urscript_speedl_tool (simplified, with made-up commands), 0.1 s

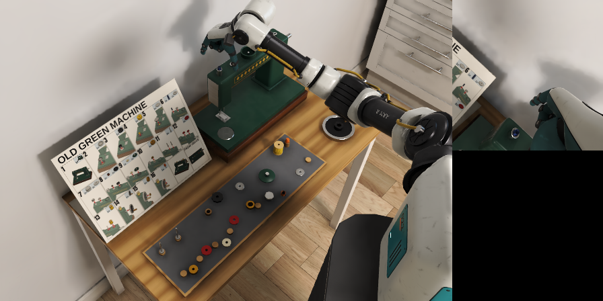R -17 910 1028, -3 100 0, -82 -3 57, 72, tips 16 -12 123, 15 106 124, 6 44 74, -10 41 66, -21 39 59. Base. Camera 1222, 0 80 61, 100 0 0

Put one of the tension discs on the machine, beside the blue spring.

speedl(in_tool([0.001, -0.001, -0.019, 0.00, 0.00, 0.00]), a=5)
rq_move(79)
set_thumb([0.000, 0.081, 0.010])
set_index([0.000, -0.078, 0.012])
set_middle([0.000, 0.000, 0.000])
set_ring([0.000, 0.000, 0.000])
set_little([0.000, 0.000, 0.000])
set_base([0.000, 0.000, 0.00])
